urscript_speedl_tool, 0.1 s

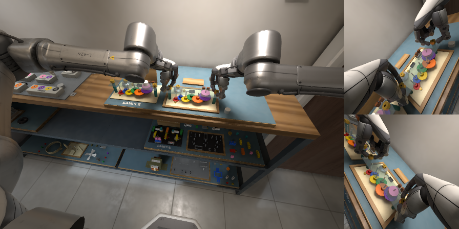R 173 353 439, 1 100 -1, -24 1 97, 8, tips 17 34 122, 18 68 123, 7 47 72, -10 43 64. L -13 351 471, -1 100 -1, -55 -1 -84, 3, tips 18 -38 122, 19 -68 123, 7 -47 76, -11 -44 68. Base. Camera 1297, 0 74 68, 100 0 0

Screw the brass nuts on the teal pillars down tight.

speedl(in_tool([0.000, 0.000, 0.000, -0.01, -0.04, -1.94]), a=5) # right
rq_move(229) # right
set_thumb([0.000, 0.000, 0.000]) # right
set_index([0.000, 0.000, 0.000]) # right
set_middle([0.000, 0.000, 0.000]) # right
set_ring([0.000, 0.000, 0.000]) # right
speedl(in_tool([0.000, 0.000, 0.000, -0.01, -0.01, 1.94]), a=5) # left
rq_move(255) # left
set_thumb([0.000, 0.000, 0.000]) # left
set_index([0.000, 0.000, 0.000]) # left
set_middle([0.000, 0.000, 0.000]) # left
set_ring([0.000, 0.000, 0.000]) # left
set_base([0.000, 0.000, 0.00])
